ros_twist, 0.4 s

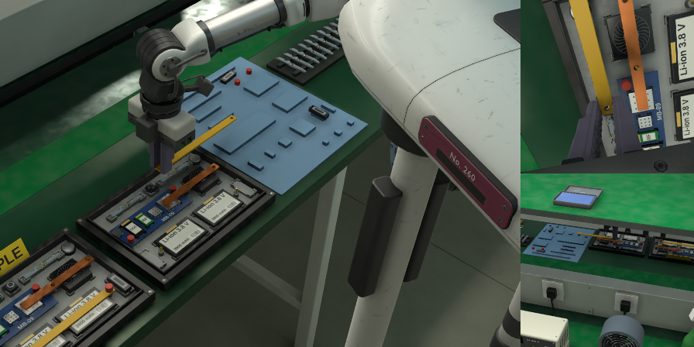R 607 257 68, 1 1 -100, -91 -41 -1, 13. Base. Camera -419 656 1040, 64 -38 -67, -44 -89 7

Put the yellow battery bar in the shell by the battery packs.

twist: {linear: {x: -0.226, y: 0.088, z: -0.018}, angular: {x: 0.00, y: 0.00, z: 0.00}}
gripper: {position: 0.000}
cmd_vel: {linear: {x: 0.000, y: 0.000}, angular: {z: 0.000}}
